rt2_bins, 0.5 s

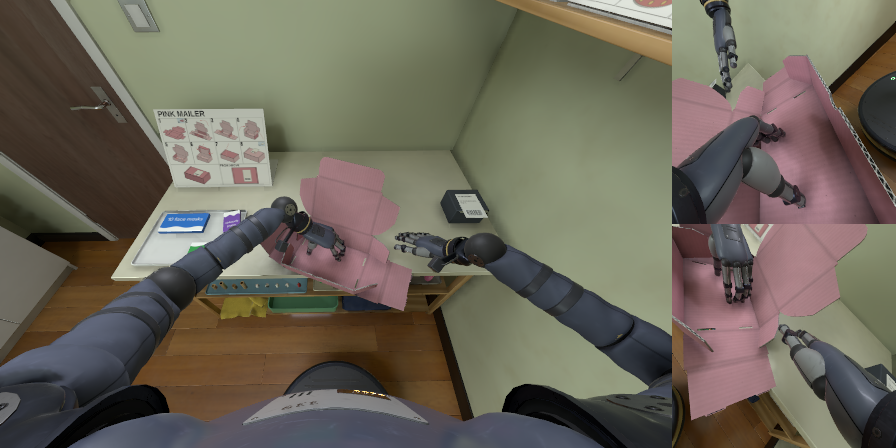R 438 -240 852, -10 7 -99, 91 40 -6, 33, tips 64 101 74, 27 143 97, 4 153 102, -17 145 98, -39 123 85. L 505 38 796, 1 -2 -100, 16 99 -1, 89, tips 13 7 125, 21 -97 127, 4 -97 124, -12 -102 121, -28 -100 105. Base. Head 0 52. Camera 123 1 1450, 62 0 -79, 0 -100 0

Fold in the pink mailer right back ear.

0 128 128 128 128 128 128 255 106 110 144 130 103 146 129 38 98 134 41 101 142 58 111 128 128 128 128 128 128 7 128 128 128 128 128 128 128 128 128 128 128 128 128 128 128 128 128 128 128 128
